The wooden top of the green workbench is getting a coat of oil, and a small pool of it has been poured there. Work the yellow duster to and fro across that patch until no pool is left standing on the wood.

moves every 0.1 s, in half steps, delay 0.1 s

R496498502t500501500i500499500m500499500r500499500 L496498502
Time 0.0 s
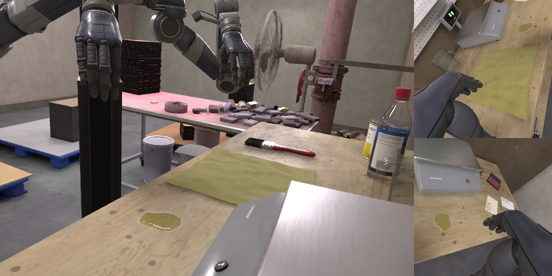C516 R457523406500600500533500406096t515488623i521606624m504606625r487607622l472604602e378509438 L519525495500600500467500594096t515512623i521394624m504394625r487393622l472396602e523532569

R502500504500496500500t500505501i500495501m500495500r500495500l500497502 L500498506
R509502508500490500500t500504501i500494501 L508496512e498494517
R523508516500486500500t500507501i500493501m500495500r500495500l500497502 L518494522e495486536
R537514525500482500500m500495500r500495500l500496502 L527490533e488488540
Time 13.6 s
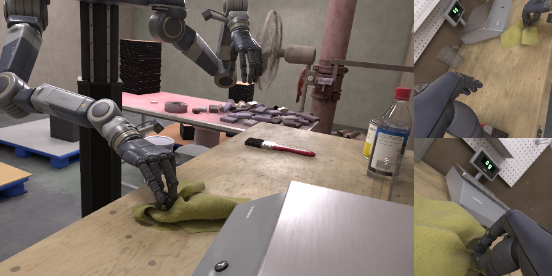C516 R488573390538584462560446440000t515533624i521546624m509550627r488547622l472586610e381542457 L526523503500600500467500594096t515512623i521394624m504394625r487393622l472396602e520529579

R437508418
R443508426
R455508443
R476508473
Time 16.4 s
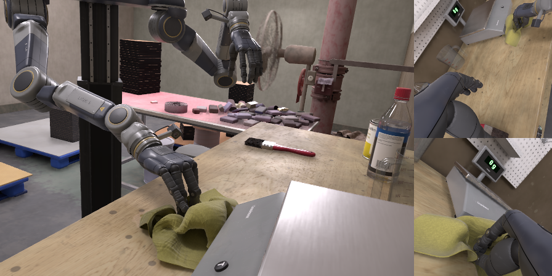C516 R501574388537585462559447440000t514534624i521547624m509550627r488547621l472587610e396538459 L526523503500600500467500594096t515512623i521394624m504394625r487393622l472396602e520529579

R494510492
R476510461
R463510437
R457510426
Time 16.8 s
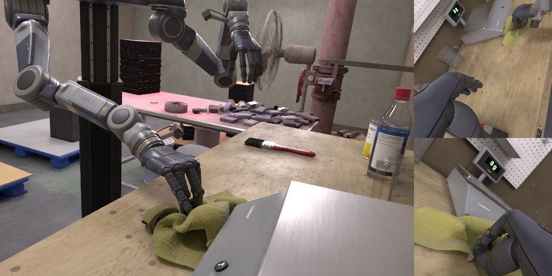C516 R501574386538584462560446440000t514534624i521547624m509550627r488547621l472587610e398537459 L526523503500600500467500594096t515512623i521394624m504394625r487393622l472396602e520529579

R454510423
R457510431
R463506442504504498500
R476508470501502501500
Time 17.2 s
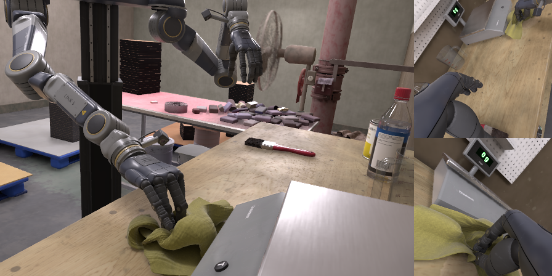C516 R494574372538584463559446440000t514534624i521547624m509550627r488547621l472587610e398528452 L526523503500600500467500594096t515512623i521394624m504394625r487393622l472396602e521529579

R494510503
R517510537
R531510561
R539508570
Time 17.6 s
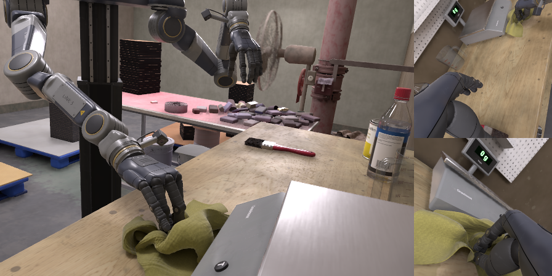C516 R495574374538585463559447440000t514534624i521547625m509550627r488547621l472587610e397528452 L526523502500600500467500594096t515512623i521394624m504394625r487393622l472396602e520529579

R539508570500502503500
R534510564
R525510550
R507508522
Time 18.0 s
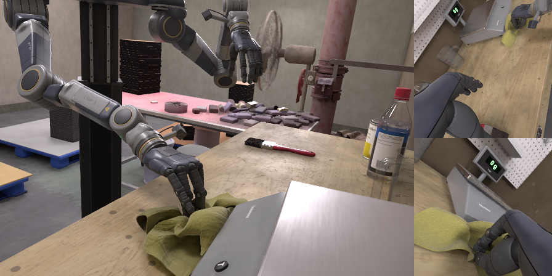C516 R503574386537585462560447440000t514534624i521547625m509550627r488547621l472587610e400536460 L526523503500600500467500594096t515512623i521394624m504394625r487393622l472396602e520529579

R485510489
R463510458
R443510432
R434510421
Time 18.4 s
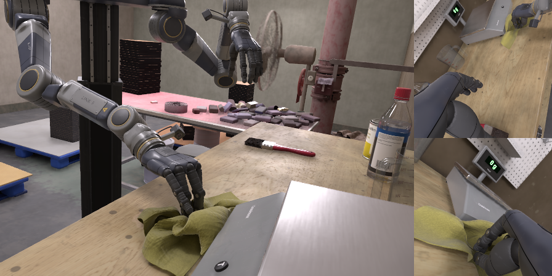C516 R501574384538585462560447440000t514534624i521547624m509550627r488547621l472587610e399537460 L526523503500600500467500594096t515512623i521394624m504394625r487393622l472396602e520529579

R431510418
R439510428
R449508443503502500500
R466512475501502501500
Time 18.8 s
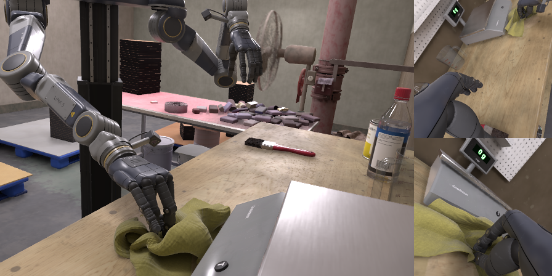C516 R490574370538585463559447440000t514534624i521547624m509550627r488547621l472587610e394528451 L526523503500600500467500594096t515512623i521394624m504394625r487393622l472396602e521529579

R486512512
R505510554500500503500
R515510581
R520510591
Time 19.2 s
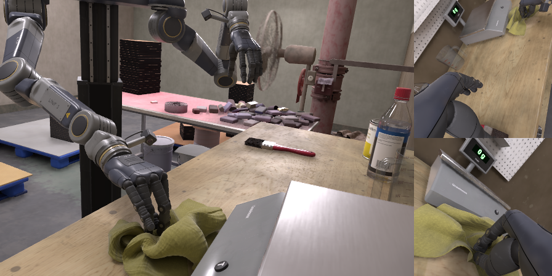C516 R489574374538584462559446440000t514534624i521547625m509550627r488547622l472587610e390533452 L526523502500600500467500594096t515512623i521394624m504394625r487393622l472396602e520529579

R524510595501502501500
R521510584
R516510566
R499510531
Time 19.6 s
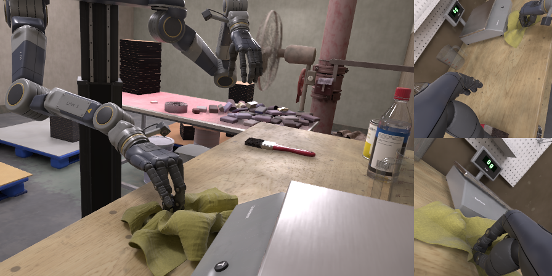C516 R493574392537584462559446440000t514534624i521547625m509550627r488547622l472587610e389546464 L526523503500600500467500594096t515512623i521394624m504394625r487393622l472396602e520529579

R481512494
R461510459
R443510435
R436510422
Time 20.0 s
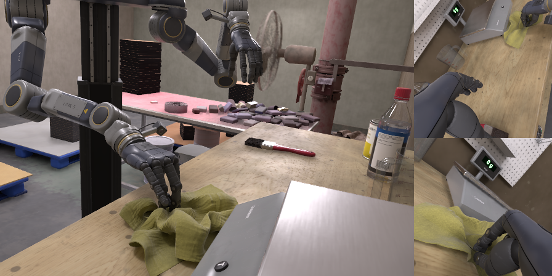C516 R490574389538584462559446440000t514534624i521547625m509550627r488547622l472587610e387547464 L526523503500600500467500594096t515512623i521394624m504394625r487393622l472396602e520529579

R434510418
R440510429
R451510444
R473510476
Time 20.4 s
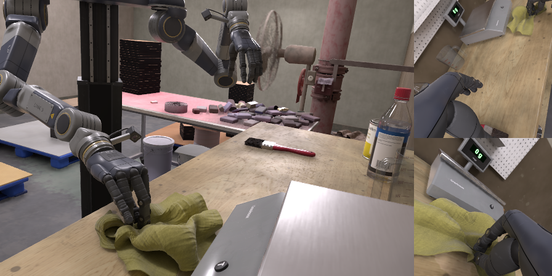C516 R479574376538584462559446440000t514534624i521547625m509550627r488547622l472587610e380541455 L526523503500600500467500594096t515512623i521394624m504394625r487393622l472396602e521529579

R498510511
R519512547
R536512573
R544512586
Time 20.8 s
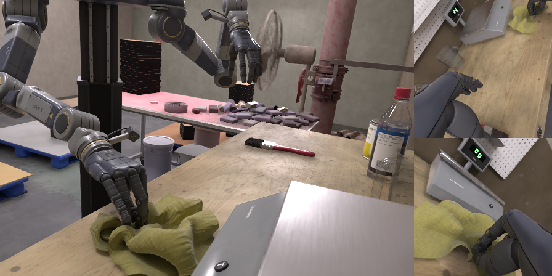C516 R478574376538584462559446440000t514534624i521547625m509550627r488547622l472587610e380542456 L526523502500600500467500594096t515512623i521394624m504394625r487393622l472396602e520529579

R546512588
R540512577
R530512560
R517512537
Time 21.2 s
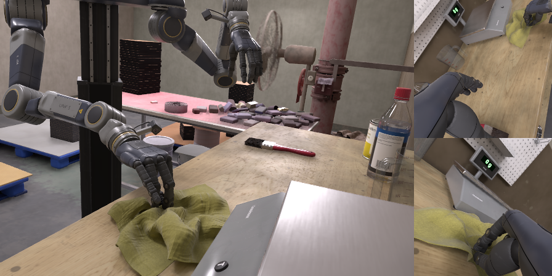C516 R488574393537584461559446440000t514534624i521547625m509550627r488547622l472587610e385550467 L526523503500600500467500594096t515512623i521394624m504394625r487393622l472396602e520529579

R507512520
hold
hold
hold
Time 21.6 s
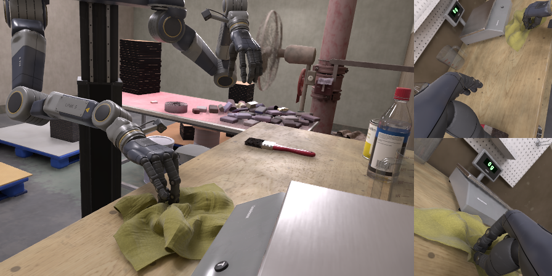C516 R490574397537584461559446440000t514534624i521547625m509550627r488547622l472587610e386551469 L526523503500600500467500594096t515512623i521394624m504394625r487393622l472396602e520529579

R499498501500500500500
R500496503
R499488504503500500500
R500464506
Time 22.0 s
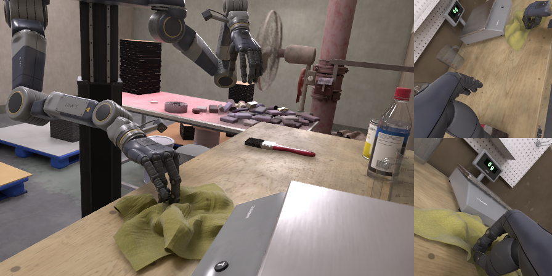C516 R490573398537584461559446440000t514534624i521547625m509550627r488547622l472587610e386551469 L526524503500600500467500594096t515512623i521394624m504394625r487393622l472396602e520529579

R500436506501498501500
R503414508503496506500
R511404515506494508500
R521404527509492511500
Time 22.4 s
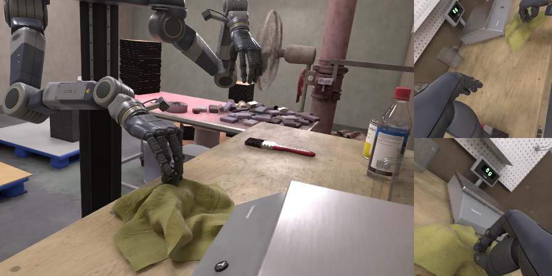C516 R491562399536586464561449439000t514534624i521547625m509550627r488547622l472587610e386548465 L526523503500600500467500594096t515512623i521394624m504394625r487393622l472396602e520529579

R530412541509490514500
R541424553509490514500
R548440563511490515500
R554460571512488516500
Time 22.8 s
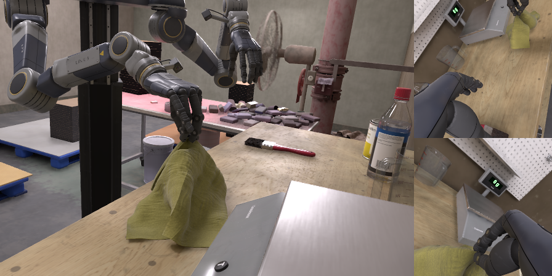C516 R497544407530591472569459441000t514534624i521547625m509550627r488547622l472587610e394538458 L526523503500600500467500594096t515512623i521394624m504394625r487393622l472396602e520529579

R557474577512488516500e559448500
R559490578512488516500e560450509
R559502578512488516500e562454518
R559516578513488515500e559460527
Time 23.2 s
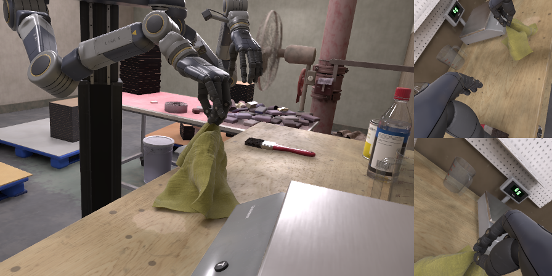C516 R510538423520596482579474444000t514534624i521547625m509550627r488547622l472587610e407527458 L526523503500600500467500594096t515512623i521394624m504394625r487393622l472396602e520529579

R556530575512488514500
R550550564511488515500
R541566553509488514500
R529580540509490511500
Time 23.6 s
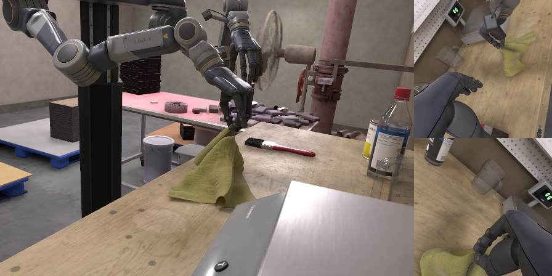C516 R523547441507600494587490451000t514534624i521547625m509550627r488547622l472587610e420520465 L526523503500600500467500594096t515512623i521394624m504394625r487393622l472396602e520529579

R518588527509492511500
R508584515508494510500
R503570508506494505500
R499548501
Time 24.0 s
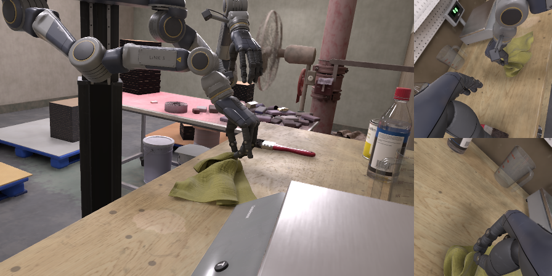C516 R527566446500600500590500456000t514534624i521547625m509550627r488547622l472587610e426518473 L526523503500600500467500594096t515512623i521394624m504394625r487393622l472396602e520529579

R497528500500500500500
R496512502
hold
hold
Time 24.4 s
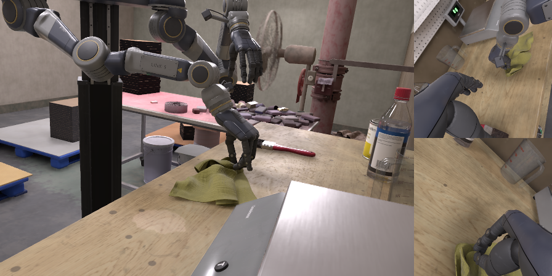C516 R528571446499600501590501457000t514534624i521547625m509550627r488547622l472587610e428517476 L526523503500600500467500594096t515512623i521394624m504394625r487393622l472396602e520529579

hold
hold
Rt504527489i498487493m496491494r499503501
R496496502t502509497i500506501m496505498r498513502l501497500
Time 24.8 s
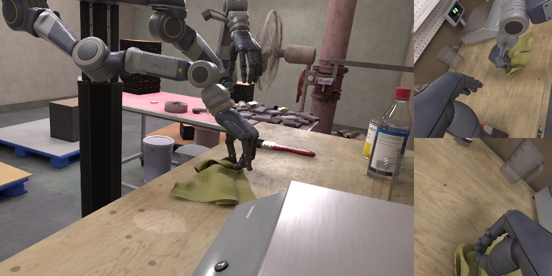C516 R527571446499600501590501456000t514534623i521547625m508550627r488547622l472587610e428518475 L526523503500600500467500594096t515512623i521394624m504394625r487393622l472396602e520529579

R496492502t501487501i500524502m498523500r499524501l500497500
R496490502t502478502i500527501m499526501r500528499l501493500
R496482502t501476502i499522500m500519500l500500499
R496472502t500487500i500513498m499511498
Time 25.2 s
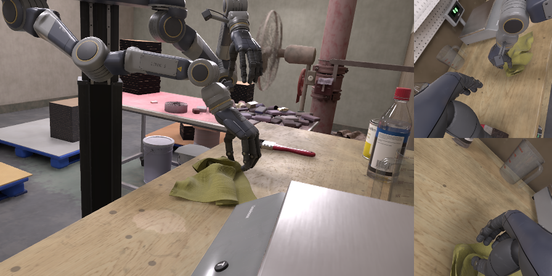C516 R527570446499600501590501456026t515527624i521566627m505568627r487568623l472581611e427518475 L526523503500600500467500594096t515512623i521394624m504394625r487393622l472396602e520529579

R496458502i500506499r501504500l499504498
R494442503m500503500l500501499
R489426506l500500499
R483414509r500501500
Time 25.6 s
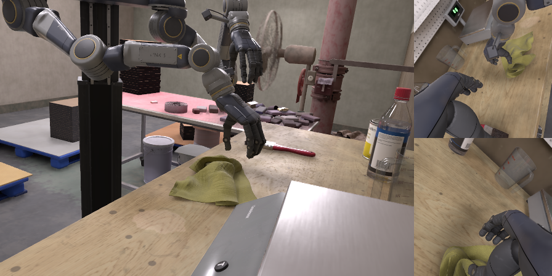C516 R527560446499600501590501457050t515514624i521579625m504579625r488579622l472583609e427516473 L526523503500600500467500594096t515512623i521394624m504394625r487393622l472396602e520529579

R479412511t500501500
R476416511
R476432511e495482482
R479448511
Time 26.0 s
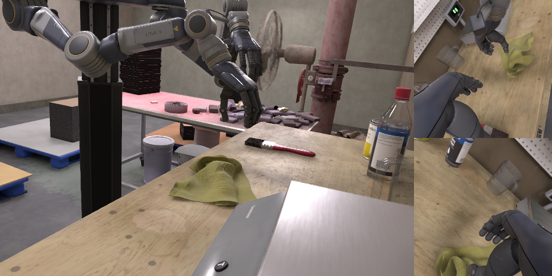C516 R523542448500600501590500456050t515514624i521579625m504579626r488580622l472582609e425514470 L526523503500600500467500594096t515512623i521394624m504394625r487393622l472396602e520529579

R485464508
R490476505
hold
R496496502
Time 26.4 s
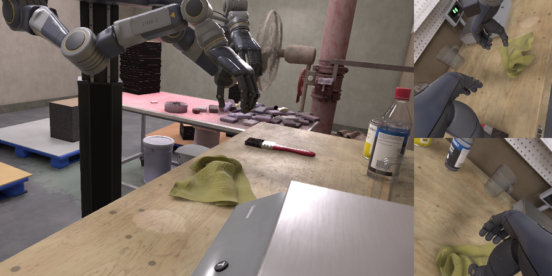C516 R521535450499600501590501456050t515514624i521579625m504579626r488580622l472582609e424512467 L526523503500600500467500594096t515512623i521394624m504394625r487393622l472396602e520529579

hold
hold
R496500502
hold
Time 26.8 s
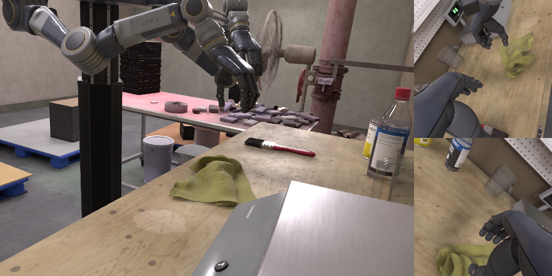C516 R521535450499600501590501457050t515514624i521579625m504579626r488580622l472582609e424512467 L526523503500600500467500594096t515512623i521394624m504394625r487393622l472396602e520529579

hold
hold
hold
hold
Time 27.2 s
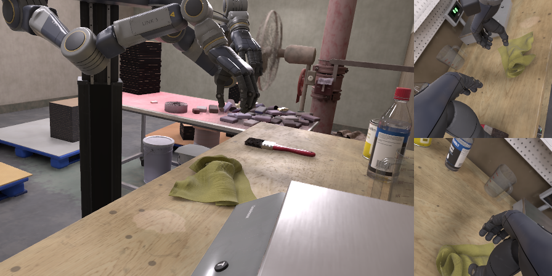C516 R521535450499600501590501456050t515514624i521579625m504579626r488580622l472582609e424512467 L526523503500600500467500594096t515512623i521394624m504394625r487393622l472396602e520529579

hold
hold
hold
hold
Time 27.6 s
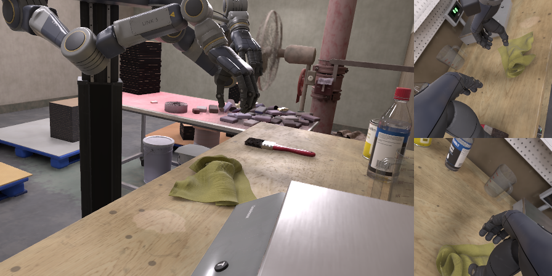C516 R521535450499600501590501456050t515514624i521579625m504579626r488580622l472582609e424512467 L526523503500600500467500594096t515512623i521394624m504394625r487393622l472396602e520529579

hold
hold
hold
hold
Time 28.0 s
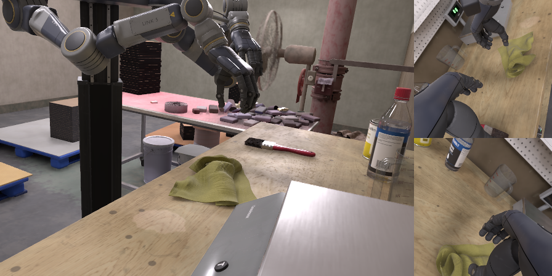C516 R521535450499600501590501456050t515514624i521579625m504579626r488580622l472582609e424512467 L526523503500600500467500594096t515512623i521394624m504394625r487393622l472396602e520529579

done
